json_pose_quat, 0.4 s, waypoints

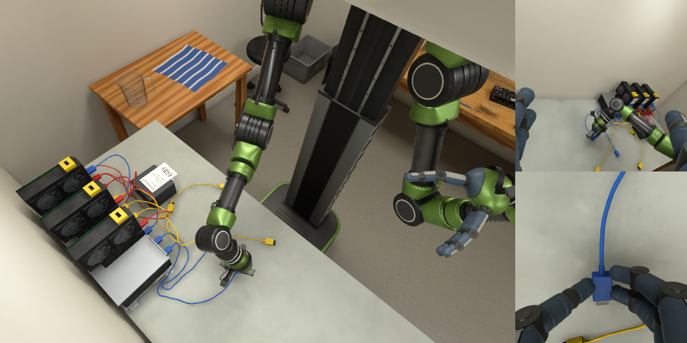R 571 61 909, -7 -2 -100, 30 -95 0, 13, tips 0 -14 143, 12 17 145, -12 15 146. L 368 352 1425, 81 -50 -29, -40 -85 34, 126, tips 0 75 145, 12 -74 147, -12 -74 147. Base. Camera 804 247 1934, -46 -32 -83, -65 76 7
{"right": {"position": [0.571, 0.061, 0.909], "rotation": [0.006, 0.988, 0.151, -0.036], "gripper": 0.013, "thumb": [0.000, -0.014, 0.143], "index": [0.012, 0.017, 0.145], "middle": [-0.012, 0.015, 0.146]}, "left": {"position": [0.368, 0.352, 1.425], "rotation": [0.263, 0.801, -0.076, 0.532], "gripper": 0.126, "thumb": [0.000, 0.075, 0.145], "index": [0.012, -0.074, 0.147], "middle": [-0.012, -0.074, 0.147]}, "base": [0.000, 0.000, 0.000]}

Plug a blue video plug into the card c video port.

{"right": {"position": [0.569, 0.030, 0.964], "rotation": [0.057, 0.947, 0.293, 0.119], "gripper": 0.000, "thumb": [0.000, 0.015, 0.126], "index": [0.012, -0.010, 0.132], "middle": [-0.012, -0.014, 0.131]}}
